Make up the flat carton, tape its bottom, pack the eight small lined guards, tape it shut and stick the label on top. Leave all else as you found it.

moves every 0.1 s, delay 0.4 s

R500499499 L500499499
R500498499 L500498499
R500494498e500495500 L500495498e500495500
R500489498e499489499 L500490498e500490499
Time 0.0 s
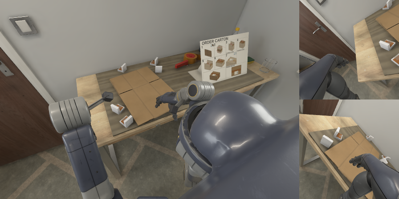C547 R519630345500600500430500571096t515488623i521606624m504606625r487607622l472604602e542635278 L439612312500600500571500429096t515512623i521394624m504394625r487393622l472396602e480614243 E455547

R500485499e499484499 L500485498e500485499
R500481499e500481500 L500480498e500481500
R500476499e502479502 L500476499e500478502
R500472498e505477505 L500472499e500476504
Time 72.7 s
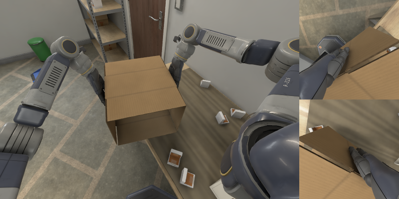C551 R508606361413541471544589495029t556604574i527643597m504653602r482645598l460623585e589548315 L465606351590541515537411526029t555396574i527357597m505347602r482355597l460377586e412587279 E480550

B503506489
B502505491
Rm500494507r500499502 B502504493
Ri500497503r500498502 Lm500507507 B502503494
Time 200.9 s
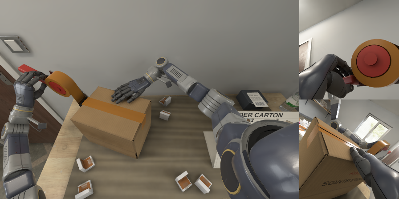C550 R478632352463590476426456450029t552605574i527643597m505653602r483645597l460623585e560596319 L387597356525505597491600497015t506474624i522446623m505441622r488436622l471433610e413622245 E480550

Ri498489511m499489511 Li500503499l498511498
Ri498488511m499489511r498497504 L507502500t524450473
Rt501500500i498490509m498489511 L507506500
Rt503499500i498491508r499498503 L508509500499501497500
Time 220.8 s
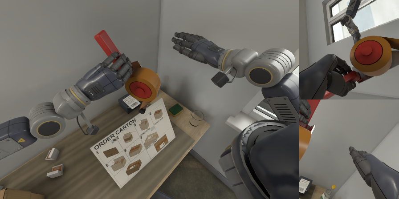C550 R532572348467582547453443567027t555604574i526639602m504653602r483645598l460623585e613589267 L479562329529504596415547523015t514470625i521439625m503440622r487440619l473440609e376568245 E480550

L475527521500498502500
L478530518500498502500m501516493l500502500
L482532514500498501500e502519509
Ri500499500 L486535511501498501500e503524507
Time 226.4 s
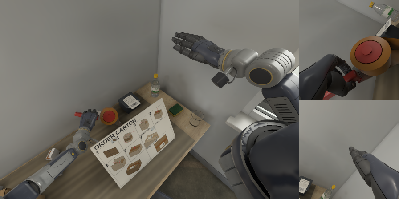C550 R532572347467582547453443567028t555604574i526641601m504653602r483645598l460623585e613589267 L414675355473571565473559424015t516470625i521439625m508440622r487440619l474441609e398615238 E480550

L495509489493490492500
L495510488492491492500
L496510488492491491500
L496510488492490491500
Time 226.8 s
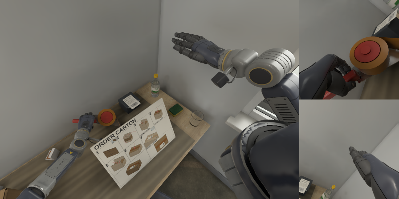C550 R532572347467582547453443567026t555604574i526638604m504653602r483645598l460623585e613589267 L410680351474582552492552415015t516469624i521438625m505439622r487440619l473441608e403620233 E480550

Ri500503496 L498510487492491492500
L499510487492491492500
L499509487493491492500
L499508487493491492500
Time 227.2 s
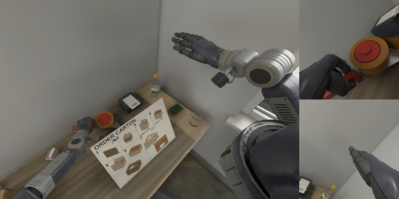C550 R532572347467582547453443567028t555604574i527640601m504653602r483645598l460623585e613589267 L408686346479590538511541409015t516469624i521438625m506439622r487440619l473441608e402619233 E480550

L501508486492490492500
L502507486492490492500
L503507486492491491500t499458478i500518493m499517491
L503507486492491492500
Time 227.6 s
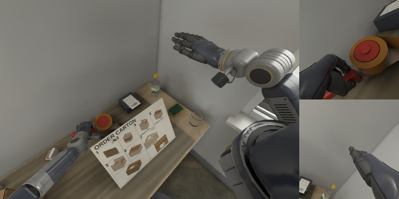C550 R532572347467582547453443567028t555604574i526640601m504653602r483645598l460623585e613589267 L408691340486596524528527408015t516469624i521438625m506439623r487440619l473441608e400617235 E480550

L503507486493491492500
L503506487493492492500i499517493m503518490
L501503491496495495500
L500500496499498499500e499498503
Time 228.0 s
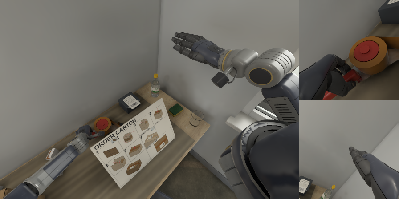C550 R532572347467582547453443567028t555604574i526640601m504653602r483645598l460623585e613589267 L409695334497599511544511411015t516469624i521437625m503439623r487440619l473441608e399616236 E480550

Li498516495m496516492
hold
hold
Li499517493m500517490l501501500
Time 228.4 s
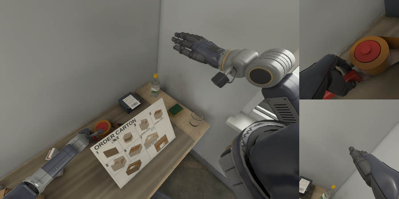C550 R532572347467582547453443567028t555604574i526640601m504653602r483645598l460623585e613589267 L411698329505600503554499416015t516469624i522438625m509439622r487440619l474441608e399616236 E480550

L499499499
L498500499
hold
hold
L500500499t500467486i500513496m499513494r500504499
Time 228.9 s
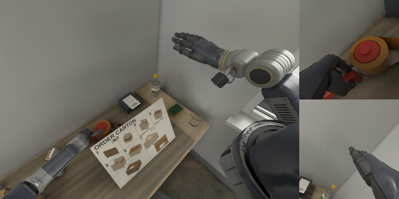C550 R532573347467582547453443567028t555604574i526640601m504653602r483645598l460623585e613590267 L411698329505600503554500416015t515469624i521438626m505439623r487440620l473440609e398615237 E480550

Lt499488497i500504499m500505498r500501500l500501500
Lt500501500i500499500m501499500r500499500l500499500
Lt500502500i500498500m501498500r500498500l500497500
L500500499t500502499i500497500m500497500r500496500l500496500
Lt500503499i500496500m500496500r500496500l500495500
Ri500499500 Lt500513499i500488500m500486502r500487501l499486500
Ri500503496 Lt500515500i500485500m499482502r500483501l499483501
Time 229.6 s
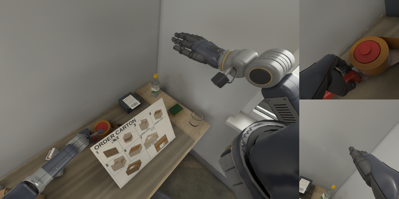C550 R532573348467582547453443567028t555604574i526641601m504653602r483645598l460623585e613590267 L410698330505600503554500416018t515471625i521437625m505438623r487439620l473440609e398615237 E480550

Lt500511500i500489500m499487502r501488501l500486500
Lm499496501r501494501l501492500
Lt500501500
Ll500499500
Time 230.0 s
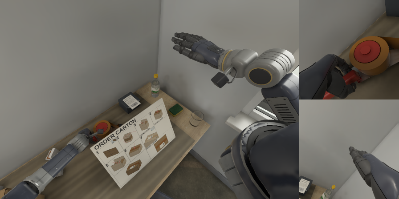C550 R532573348467582547453443567027t555604574i526640602m504653602r483645598l460623585e613590267 L410698330505600503554500416030t515476624i521431625m506431623r487432620l473432609e398615237 E480550

L500497499
Ri500499500 L500482499
Ri501503496 L499466499
L499458498e484487496
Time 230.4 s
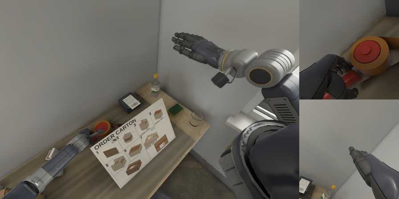C550 R532573348467582547453443567028t555604574i526641601m504653602r483645598l460623585e613590267 L410698330505600503554500416052t515487624i521420625m505420625r488419622l473417609e398615237 E480550

L500458498e484485499
L500458499e486485500
L500461499e488486501
Ri500499500 L500476499
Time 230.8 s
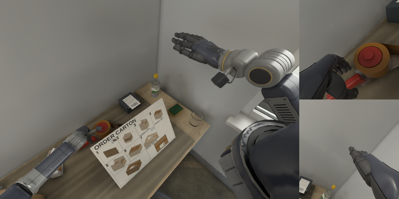C550 R532573348467582547453443567027t555604574i526640602m504653602r483645598l460623585e613590267 L410688330505600503554500416052t515487624i521420625m505420625r488419622l473418609e396613235 E480550

Ri500503496 L500492499
hold
hold
hold
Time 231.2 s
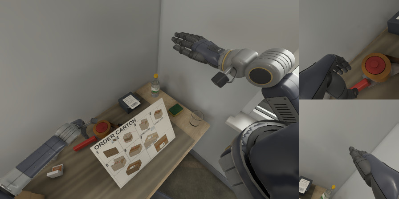C550 R532572348467582547453443567028t555604574i527641600m504653602r483645598l460623585e613589267 L410671330505600503554500416052t515487624i521420625m505420625r488419622l472418609e389607234 E480550

Ri500499500
Ri500503496
L501500499
hold
L500499499
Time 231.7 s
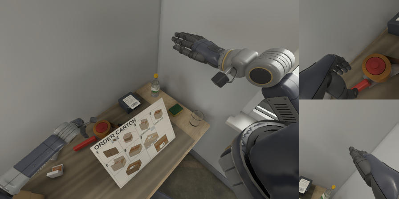C550 R532572348467582547453443567028t555604574i526641600m504653602r483645598l460623585e613589267 L411670330505600503554500416052t515487624i521420625m505420625r488419622l472418609e389606234 E480550

Ri500499500
L499496498501501501500
Ri501503496 L494479494504503502500
L488460489507505503500e485486478
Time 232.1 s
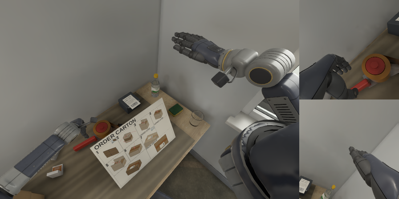C550 R532572348467582547453443567028t555604574i526641600m504653602r483645598l460623585e613589267 L411670330505600503554500416052t515487624i521420625m505420625r488419622l472418609e389606235 E480550

L485452486508506503500e483481474
L486452486508507503500e484480473
L486452487508507504500e486478474
Ri500503496 L486452488508506504500e487476474
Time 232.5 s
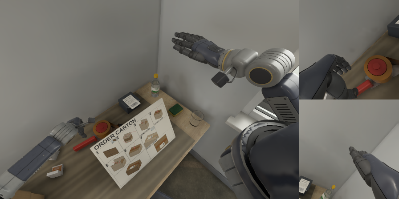C550 R532572347467582547453443567027t555604574i526639602m504653602r483645598l460623585e613589267 L409664328503600507551504414052t515487624i521420625m505420625r488419622l472418609e388605232 E480550

L486452488508506503500
L486452487508507503500
L486452487508507503500e492471472
L486452487508506503500e493468472
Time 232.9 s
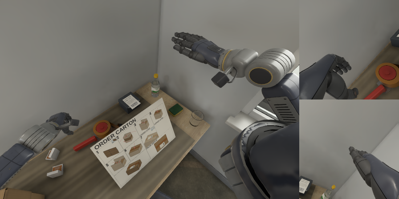C550 R532572348467582547453443567028t555604574i527640601m504653602r483645598l460623585e613590267 L402643324498598519542518411052t515487624i521420625m505420625r488419622l472418609e381597220 E480550

L486452487508506503500e496466472
L486452487508507504500e499464471
L486452487508507504500e502462472
L486452487508506503500e505458473
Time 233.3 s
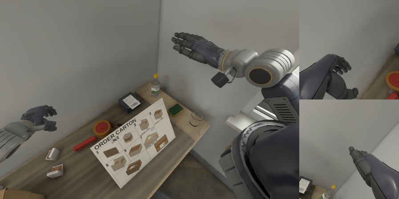C550 R532572348467582547453443567028t555604574i526640601m504653602r483645598l460623585e613590267 L396622319496595531531531410052t515487624i521420625m505420625r488419622l472418609e377585207 E480550

Re501499500 L486452488509506503500e509451473
L486454488509507503500e513445474
L487457488507506503500e516450479
L487459489507505503500e514478481
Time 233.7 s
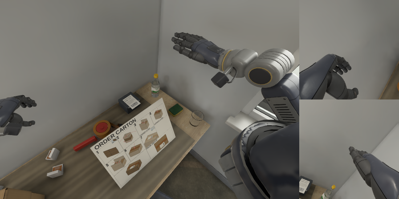C550 R532572348467582547453443567028t555604574i526640601m504653602r483645598l460623585e613590267 L390601314494590543521543412052t515487624i521420625m505420625r488419622l472418609e376570195 E480550

L491470492506504502500e507506488
L496486496e502508493
hold
hold
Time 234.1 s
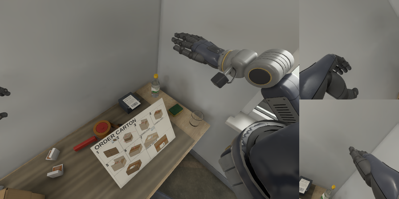C550 R532573348467582547453443567028t555604574i526640601m504653602r483645598l460623585e613589267 L383581310494584553510554416052t515487624i521420625m505420625r488419622l472418609e381547184 E480550

hold
hold
hold
L502499498
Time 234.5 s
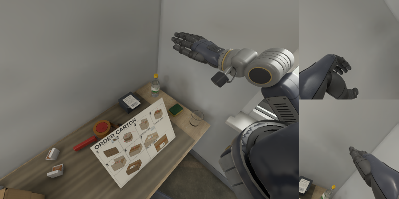C550 R532572348468582547453443567028t555604574i526640601m504653602r483645598l460623585e613589268 L382575309494582557507557418052t515487624i521420625m505420625r488419622l472418609e384548180 E480550

L502499498
hold
L501500499
hold
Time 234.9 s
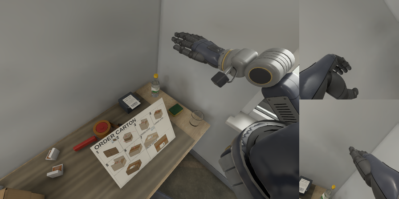C550 R532572348468582547453443567028t555604574i526641601m504653602r483645598l460623585e613589267 L382575308495582557507557418052t515487624i521420625m505420625r488419622l472418609e383548180 E480550

hold
B498503500
Ri500499500 B493510501
Ri500503496 B488518502
B484524503
B480531504
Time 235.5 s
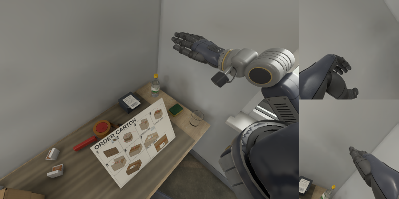C550 R532572348468582547453443567028t555604574i526641601m504653602r483645598l460623585e613589267 L382575308495582557507557418052t515487624i521420625m505420625r488419622l472418609e384548180 E480550

B475537505
B471542506
B469547507
Ri500499500 B467551507
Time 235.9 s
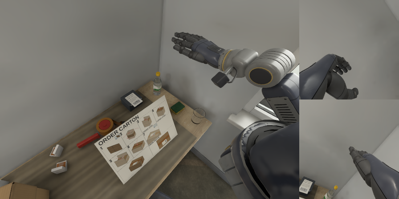C551 R532573347467582546453443567028t555604574i526640601m504653602r483645598l460623585e612589266 L382575308494582557507557418052t515487624i521420625m505420625r488419622l472418609e383548178 E480550

Ri501503496 B464554507
B462556507
B461557508
B461557508
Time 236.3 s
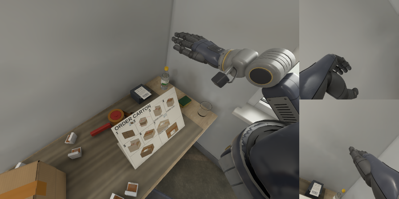C550 R532572347467582547453443567028t555604574i526641601m504653602r483645598l460623585e611589264 L382575308495582557507557418052t515487624i521420625m505420625r488419622l472418609e382548176 E480550

B462557508
Ri500499500 B463556508
Ri500503496 B464554507
B466551506
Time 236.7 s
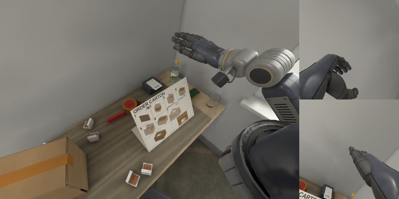C550 R532572348467582547453443567028t555604574i527641601m504653602r483645598l460623585e613589267 L382575308495582557507557418052t515487624i521420625m505420625r488419622l472418609e384548180 E480550

B469547506
B472542506
Ri500499500 B475536505
Ri500503497 B480530504
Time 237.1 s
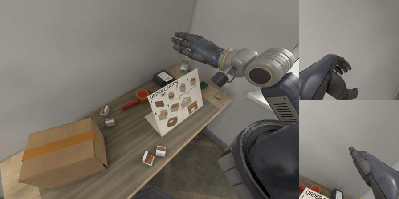C550 R532572348468582547453443567027t555604574i526639602m504653602r483645598l460623585e613589268 L382575308495582557507557418052t515487624i521420625m505420625r488419622l472418609e384548180 E480550

B484524503
B489517503
Ri500500499 B493510502
Ri500500499
